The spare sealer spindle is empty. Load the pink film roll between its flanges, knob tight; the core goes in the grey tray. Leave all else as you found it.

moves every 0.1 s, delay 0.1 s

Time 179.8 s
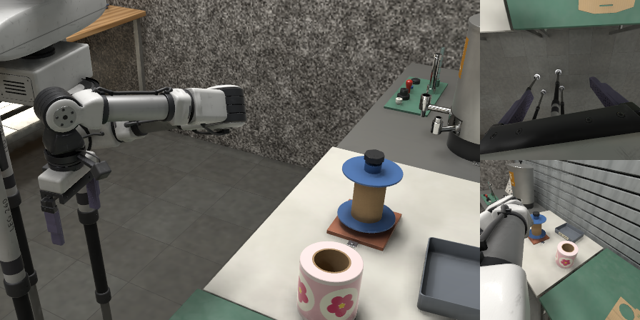C529 R423650465500600499467499405110e491615521

hold
R500497500
R500490500e500490500
R500482500e500481500
R500477500e500476500
R500480500e500479500
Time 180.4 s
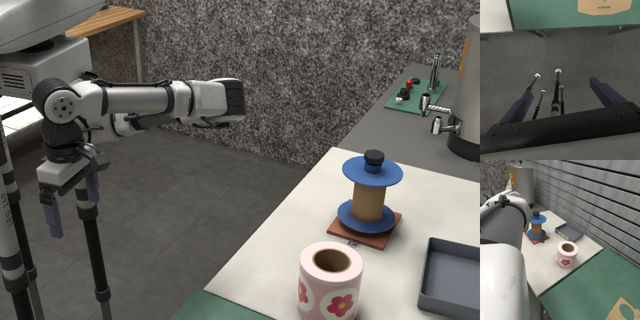C529 R423643465500600499467499405110e491609521

R500486500e500486500
hold
hold
hold
hold
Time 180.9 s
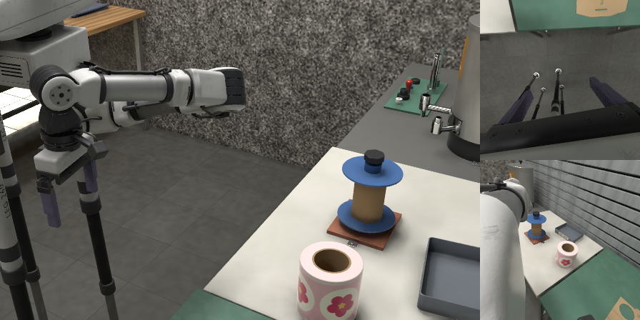C529 R423640465500600499467499405110e491606521

hold
B506501500
B518502500
B534503500
B547504499
B557505499
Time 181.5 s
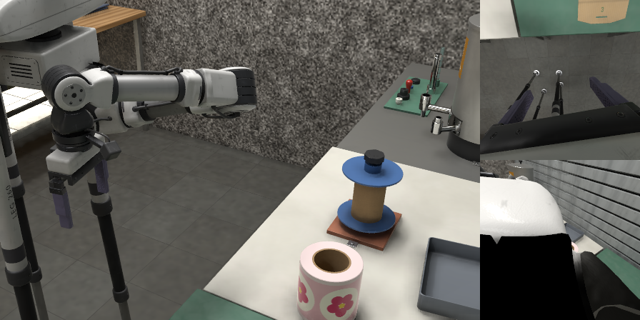C529 R434640462500600499467499406110e502606519

B563506499
B566506499
B564506499
B559505499
B549505500
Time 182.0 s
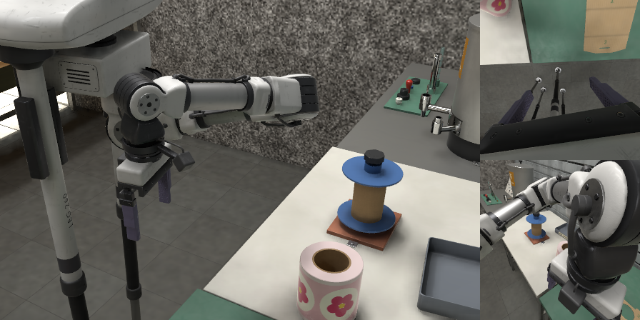C529 R465640454500600499467499406110e533606510

B537504500
B523502500
hold
hold
hold
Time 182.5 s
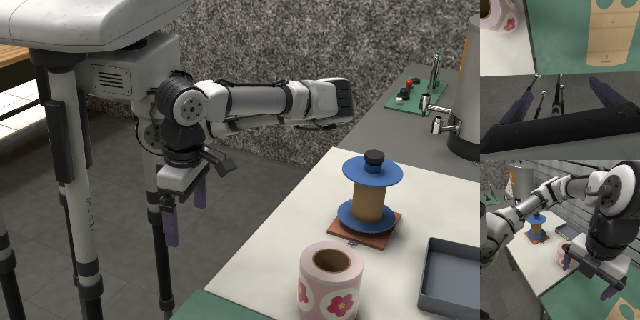C529 R475640452500600499467499406110e543606508

hold
hold
hold
hold
R510501510500506500500e502495520
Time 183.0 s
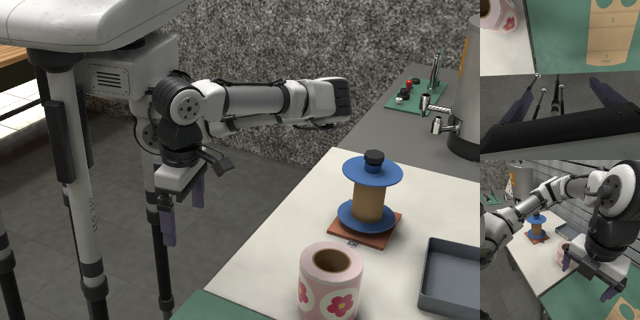C529 R475640452500600499467499406110e543606508

R521502521501513500500e504490542
R533503533501519500500e504490565
R538503538500523501500e500494577
R542504541500526501500e494498583
R543504542500527500500e487501581
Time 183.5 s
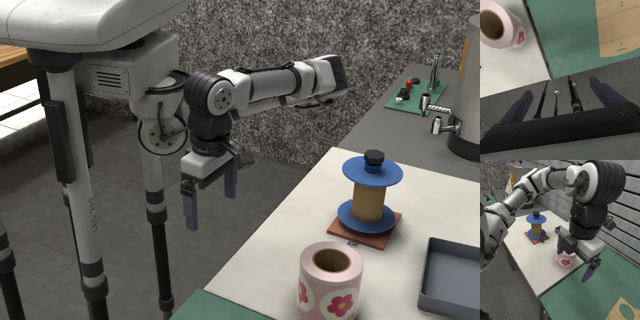C529 R491641467500600500438500421110e543603539

R542504542500526500500e480502579
R542503541500526500500e473500574
R542503541500526500500e467499568
R543504541500527500500e463499561
R543504541500526500500e464505554
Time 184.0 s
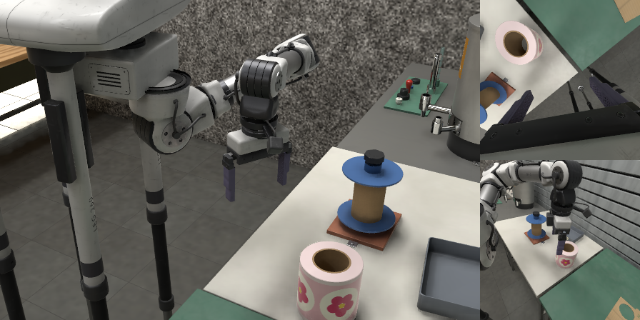C529 R512643488499600499410499457110e529604576

R543504541500526499500e464505546
R542504541500526499500e464502539
R543504541500527499500e465500533
R543504541500527499500e469502527
R543504541500526499500e473500520
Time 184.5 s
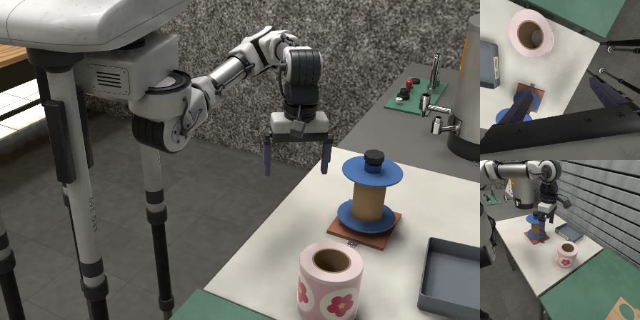C529 R534645509500600499400500501110e512606596

R544504541500526499500e475495516
R544504541500526499500e480496512
R544504541500527499500e488504508
R544504540501527499500e491501506
R544504540501526499500e495503504
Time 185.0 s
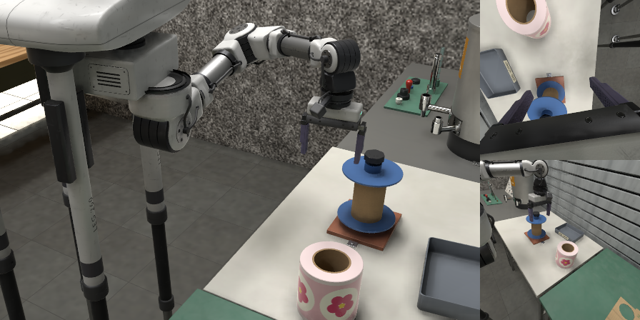C529 R556648530500600500411500545110e502607602

R544503541500526499500e500507502
R544505541500526500500e502504500
R543505540500526500500e503496497
R537503533501522499500e505497496
R529502525501517499500e507502496
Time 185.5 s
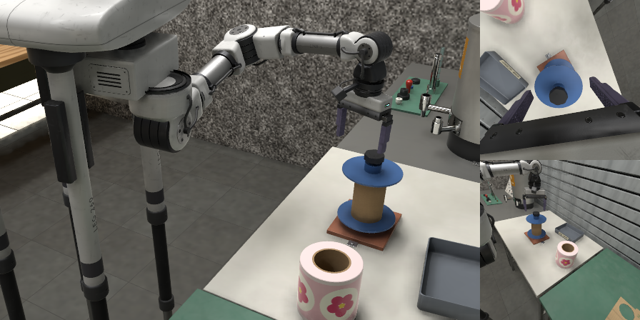C529 R576649551499600500438500578110e503607602

R517502513501510499500
R507501504
hold
hold
hold
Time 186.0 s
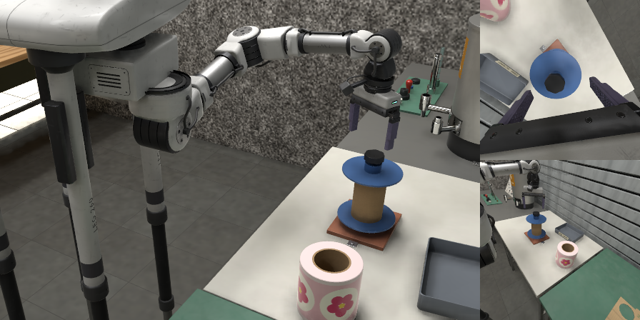C529 R580650554500600500445500584110e504608602

R504508498500500500460
R508517497500500500460
R509525496500500500460
R507526497
R504524497499500500467e502510501
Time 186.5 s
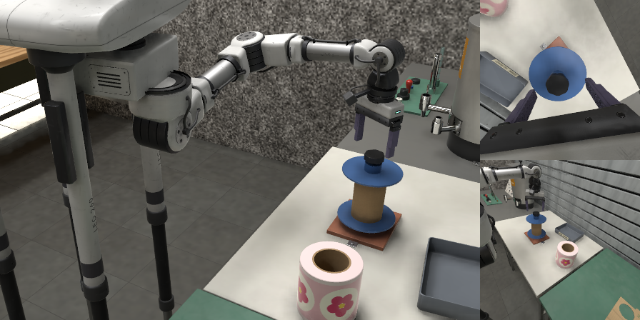C529 R583658553500600501445500584080e507613601

R503520499
R501513500500500500500
hold
hold
R500499500500500500460
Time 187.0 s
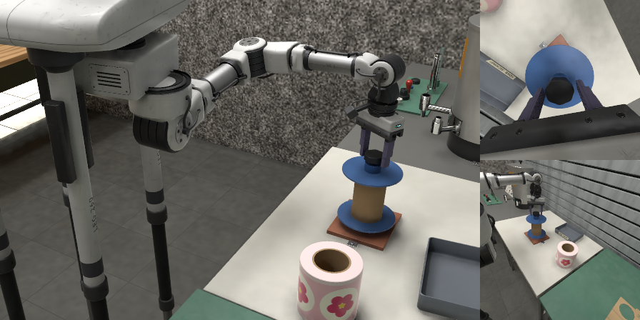C529 R584664552500600500445500584062e507615601

R500499500500500500460
R500500500500500500460
R500500501500500500490
R500500501500500500490
R500500501500500500490
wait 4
R500500501500489500500
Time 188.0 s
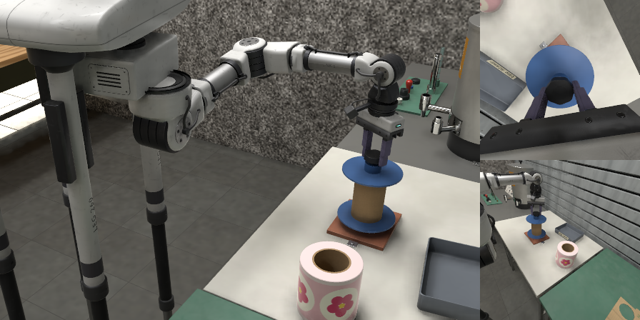C529 R584664552500600500445500584047e507615601

R500500501500476500500
R500500501500459500500e498493500
R500500501501446500500
R500500501501440500500e498489499
R500500501501439500500
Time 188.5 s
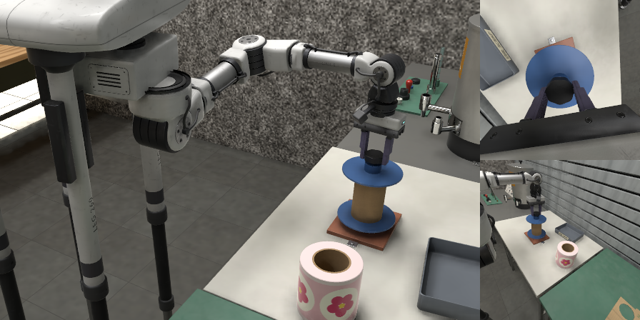C529 R584664552500600500408500538047e507612601

R500500501501440500500e499489498
R500500501501440500500
R501500501501440501500e499486497
R501500501501439501500
R501500501501439501500e499487497
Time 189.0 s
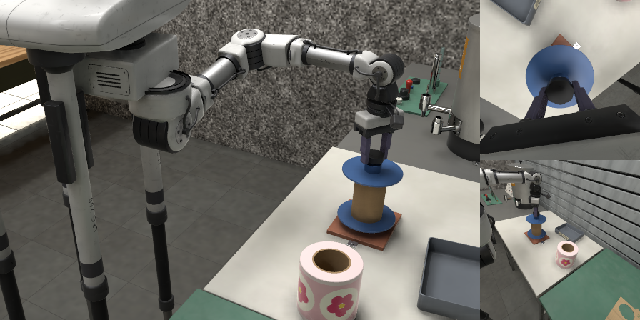C529 R584663552500600500420500440047e506607600

R501500501500439500500
R501500501500440500500e499486496
R501500501500440500500
R501500502501439500500e499484495
R501500502501439501500e500494498
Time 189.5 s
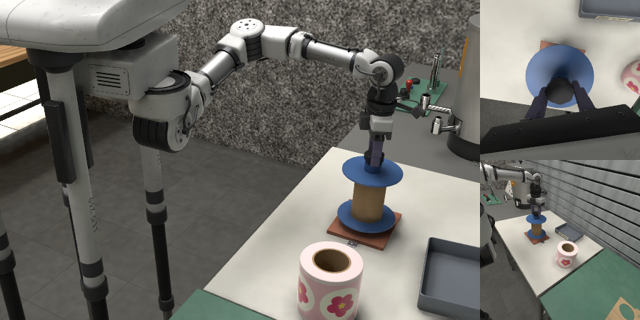C529 R584663552501600500512500401047e505601599

R501500502500439501500
R501500502501440500500
R501500502501440500500e500500500
R501500503501439500500e501504501
R501500503501439501500
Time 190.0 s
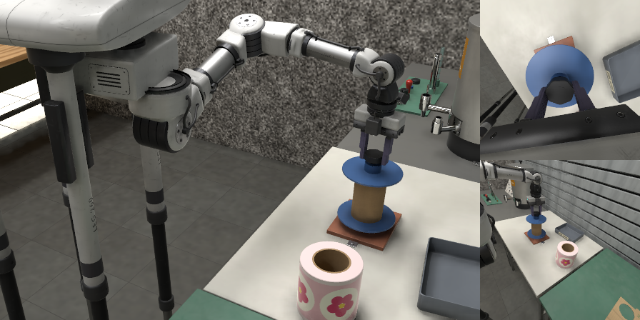C529 R584663552501600499592499460047e505601599

R501500503501439501500e500490496
R500500503501440501500
R500500503501443501500e499485494
R500500503501462501500
hold
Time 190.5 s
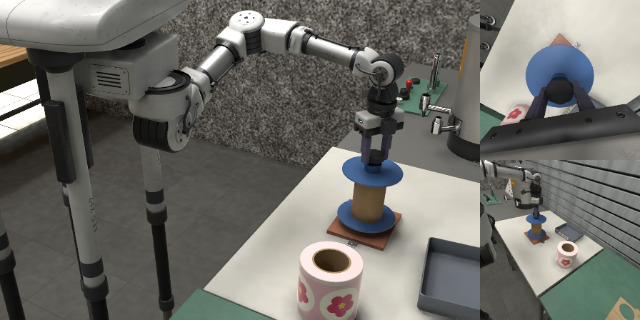C529 R584663552501600500583499556047e505596597

hold
hold
R499500503500502501513
R499500503500509501500
R499500503500529501500e501506502
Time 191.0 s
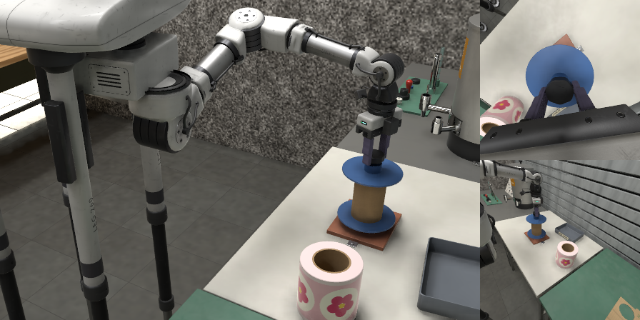C529 R584663552501600500582499557054e504596597

R500500500500550501500
R500500499500562500500e503514504
R500501499500564500500
R500500500500564500500e503514503
R500500499500564500500
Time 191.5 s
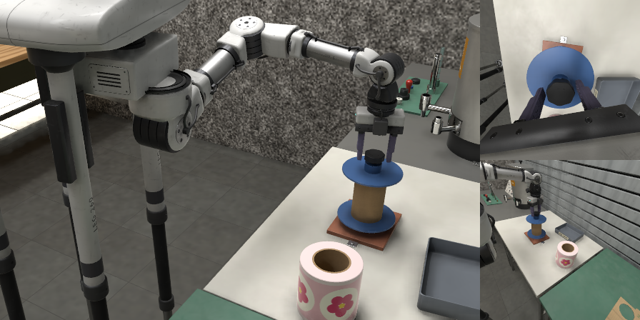C529 R584663553500600500593500463060e505603599

R501500499500564500500e503512502
R500501499500564500500
R500500500500564500500e502511502
R500500500500564500500
R500500500500564500500e502509501
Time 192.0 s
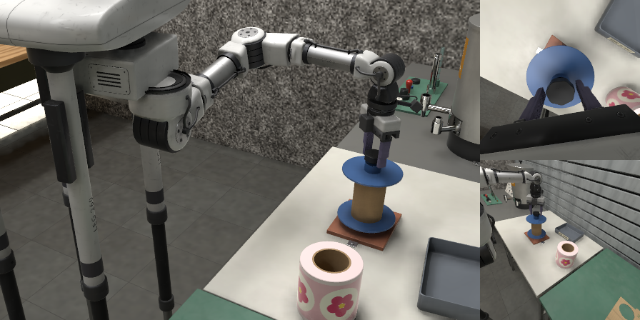C529 R584663552500600500508500400060e506609601

R500500499500564500500
R500500499500564500500e502507500
R500500500500564500500
R500500500500564500500e502507500
R500500500499564500500
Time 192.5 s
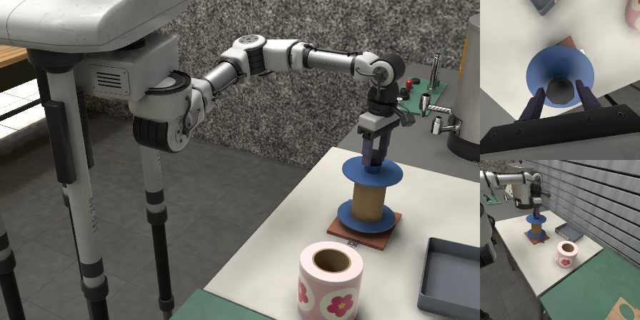C529 R584663552500600500414500449060e507614601

R500500500500564500500e502507500
R500500500500563500500
R500500499500563500500e501505500
R500500500499564500500
R501500500500564500500e501504500
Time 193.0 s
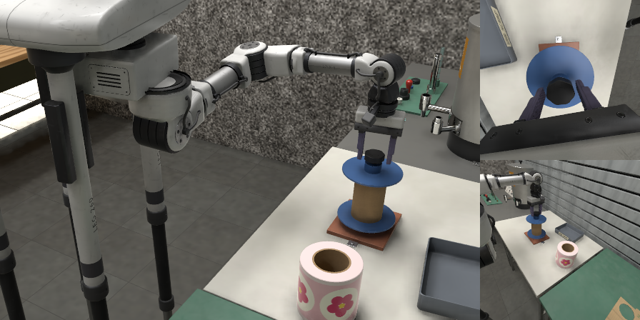C529 R584663552500600500416500554060e508618601

R501500500500564500500
R500500500500564500500e501505500
R499500500499561500460e499504501
R500500500499546500460
R500500500500528500460
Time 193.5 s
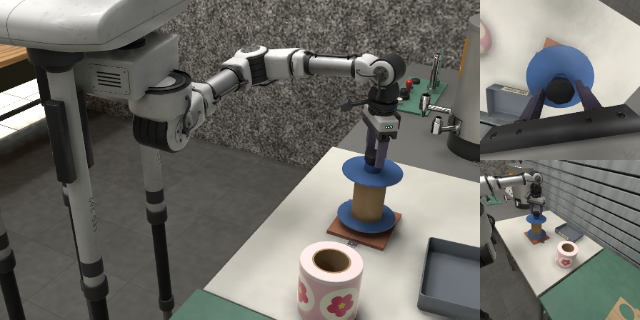C529 R584663552500600500502500600060e508620601

R500500500500510500500
R500500500500496500460
R500500499500473500490e498497501
R500500499500453500490
R500500499500442500490e499494500
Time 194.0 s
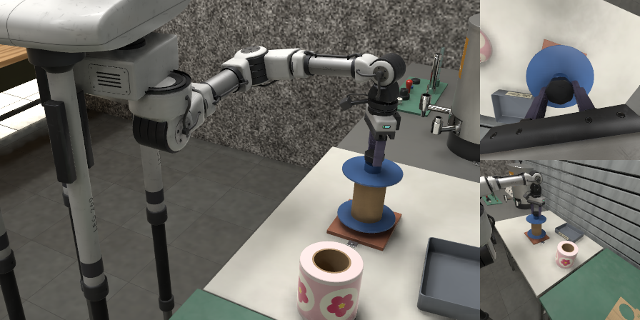C529 R584663552500600500479500598046e508620601

R500500499501440500500
R500500499501439500500e499494500
R500500499501439500500e500492499
R500500499501440500500
R500500499501440501500e501492498
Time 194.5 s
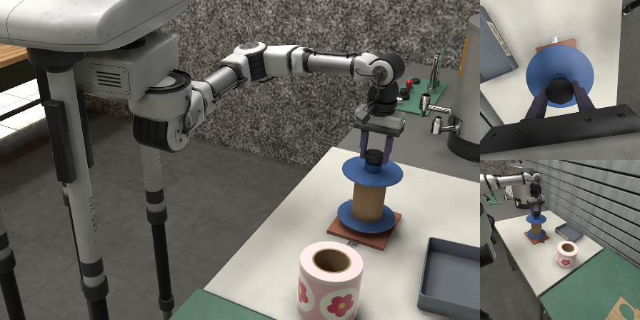C529 R584663552501600500405501530046e508617601

R500500499500440501500
R501500499500440500500e499490499
R501500499500440500500
R501500499500439500500e500490498
R501500499500439501500
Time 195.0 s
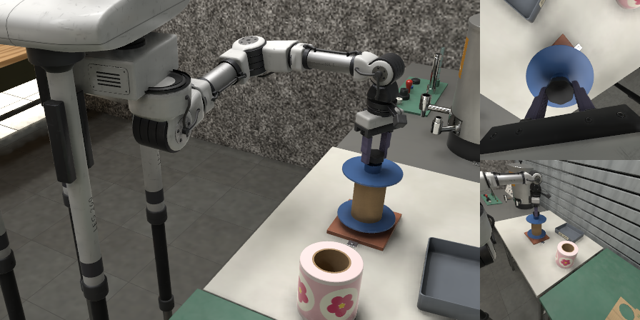C529 R584663552501600500426501433046e507613601

R501500499500439501500e500490498
R501500499500440500500
R501500499500440500500e499488498
R501500500500440500500
R501500500500439500500e499487497
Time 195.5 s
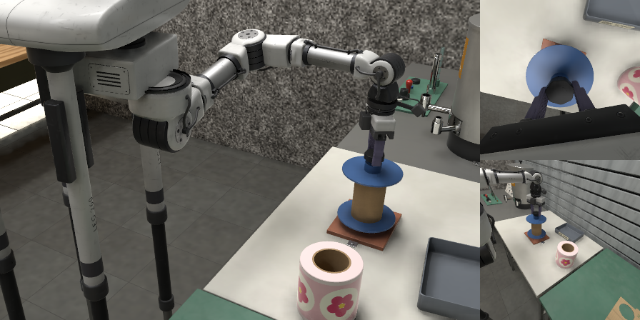C529 R584663552500600500521500402046e506609600

R501500500501439500500
R501500500501439500500e499488497
R501500500501440500500e499486496
R501500501501440500500
R501500501501440500500e499485495
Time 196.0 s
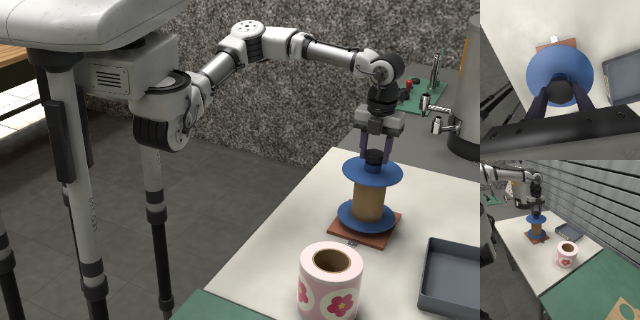C529 R584663552500600500595500470046e505603599

R501500501501439501500
R500501501501439501500e499484494
R500501501500443501500
R500501501500463501500
hold
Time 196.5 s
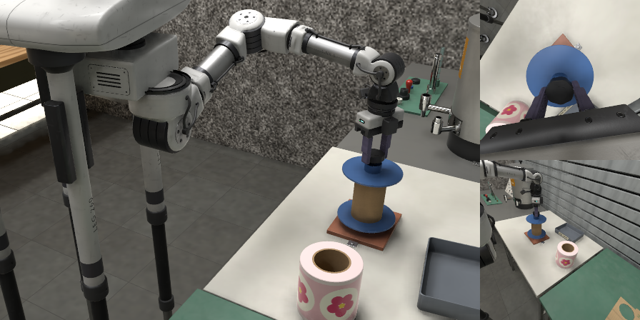C529 R584663552501600500581499559046e505596597

R500501501500497501500
hold
hold
R500501501500503501514
R500501501500510501500
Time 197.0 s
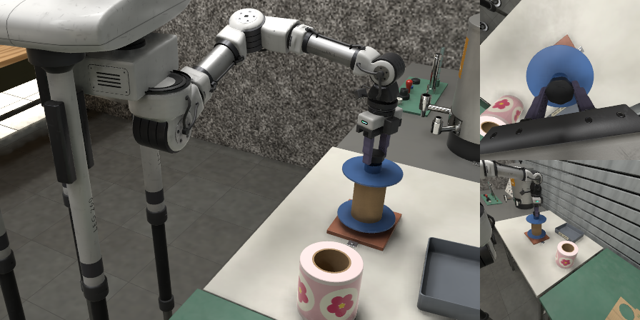C529 R584663552501600500580499560046e505596597

R500501501500529500500e501505502
R500501501500549500500
R500500500500561500500e502513504
R500500499499563501500
R500499500500563501500e502512503
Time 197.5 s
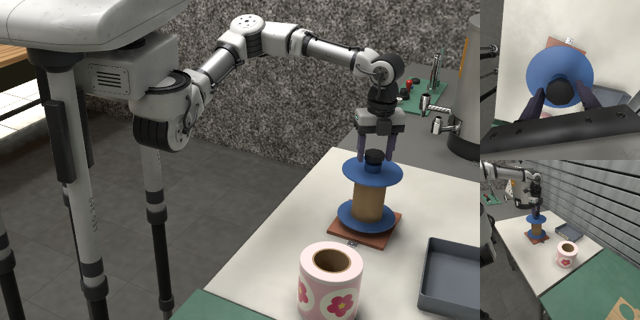C529 R584663552501600500599500486060e505602599

R500500500500563500500
R500500500500564500500e502513503
R500501499499564500500e502514503
R500500499500563500500
R500500500500563500500e501510502
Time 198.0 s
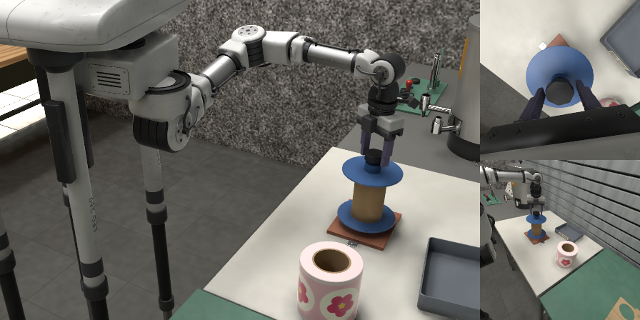C529 R584663552500600500532500405060e506608600

R500500500500563500500
R500500500500563500500e501507501
R500500499500563500500
R500500500500563500500e501508501
R500500500500563500500
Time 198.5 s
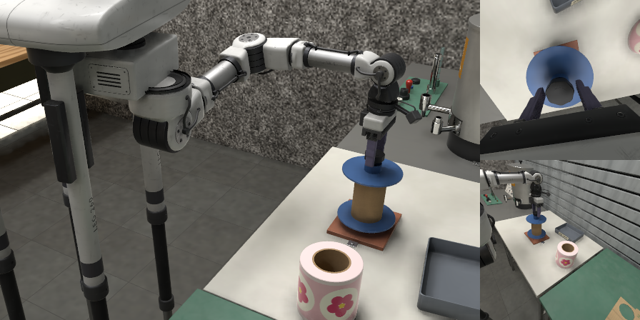C529 R584663552500600500430500428060e507613601

R500500500500563500500e501509501
R500500500500563500500e502508500
R501500500499563500500e501505500
R500500500499563500500
R500500500500563500500e501505500
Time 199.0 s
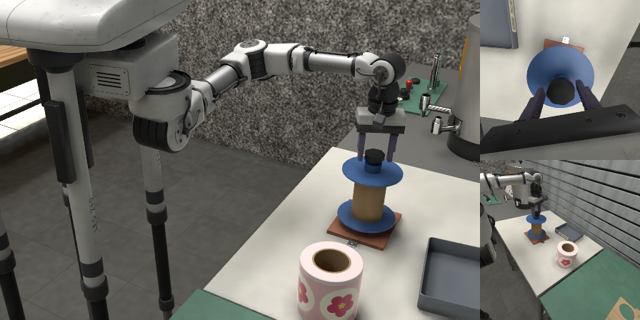C529 R584663552500600500404500529060e508617601

R500500500500563500500
R500500500500563500500e501505500
R500500500499563500500
R500500500500560500460e501505500
R500500500500546500460
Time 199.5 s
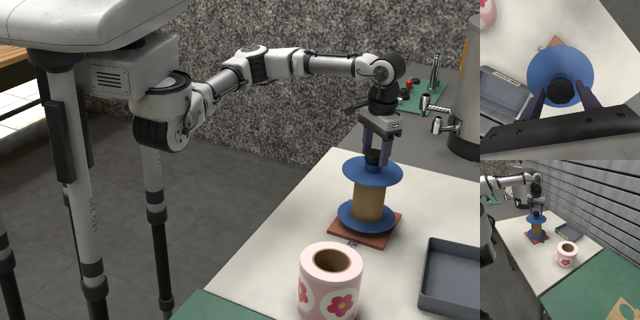C529 R584663552500600500480500598060e509621601

R500500500500528500460
R500500500500510500500
R500500500500496500460
R500500499500473500460e499494500
R500500499500453500490
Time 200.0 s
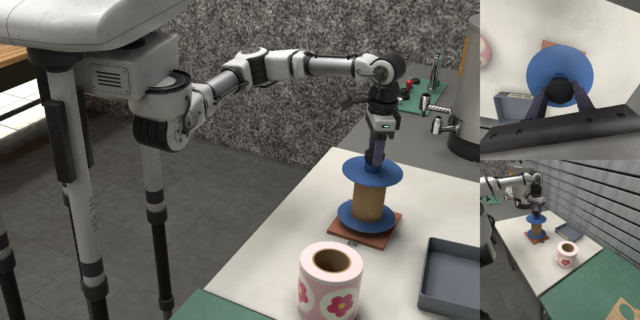C529 R584663552500600500491500600046e509621601

R500500499500442500490e499494500
R500500499500441500490
R500500499500440500500e499494500
R500500499500440500500
R500500499501440500500e498491500
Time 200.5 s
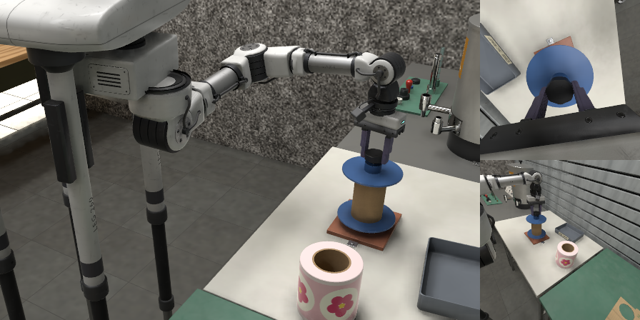C529 R584663552500600500411500545046e508618601

R500500499501440500500
R501500499501440500500e499490499
R501500499501440500500
R501500499501440501500e500490498
R501500499501440501500
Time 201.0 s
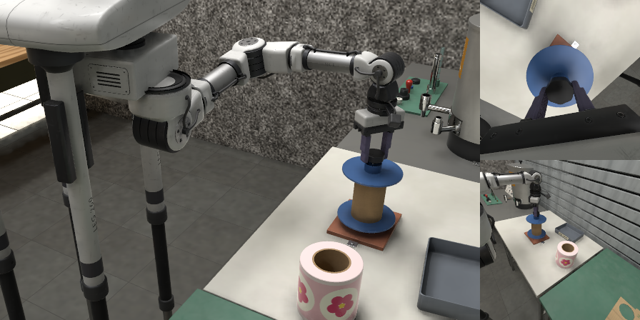C529 R584663552500600500416500446046e507614601

R501500499501440501500e500490498
R501500499500440500500
R502500499500440500500e499488498
R502500499500440500500
R502501499500440500500e500488497
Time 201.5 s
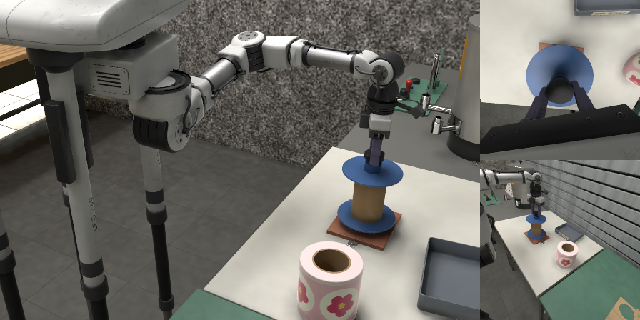C529 R584663552500600500503500400046e506610601

R502501500500440500500
R502501500500440500500e500486496
R501501500500440501500
R501501500500440501500
R501501500500439501500e500488496
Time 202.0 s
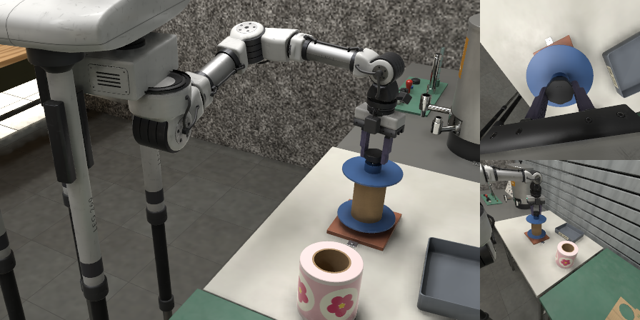C529 R584663552501600500587499451046e506604600

R501501501500439501500
R501501501501440501500e499485495
R501501501500440501500
R500501501500444501500e499485494
R500501501500463501500
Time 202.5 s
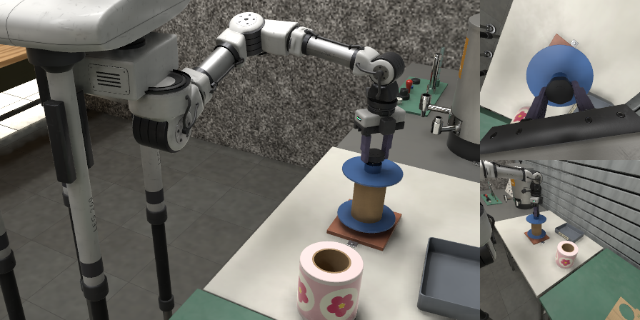C529 R584662552501600500587499549046e505597597

R500501501500484501500
hold
hold
R500501501500503501515
R500501501500509501500
